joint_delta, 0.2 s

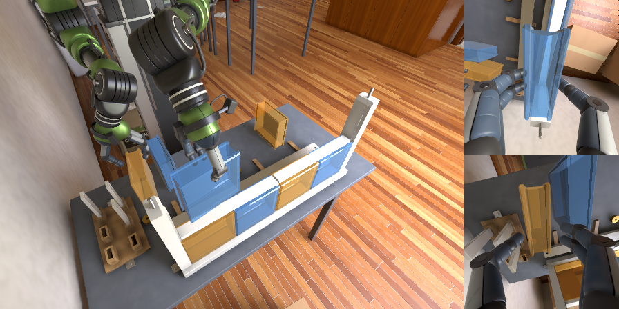R joints -6 -14 102 -33 -95 -77, 367 -235 183, 2 12 -99, 12 99 12, 57, tips 0 -38 145, 12 37 146, -12 37 146. L joints -34 35 63 -26 -67 -137, 643 -106 335, 0 0 -100, 100 9 0, 44, tips 0 30 145, 12 -31 147, -12 -31 146. Torso joints 835. Base. Camera 935 -214 706, -58 34 -74, 53 84 -3

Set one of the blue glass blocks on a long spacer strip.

R504498496503498511501t500500500i500500500m500500500 L499547412517563471485t500477493i500519495m500519495 B500500500
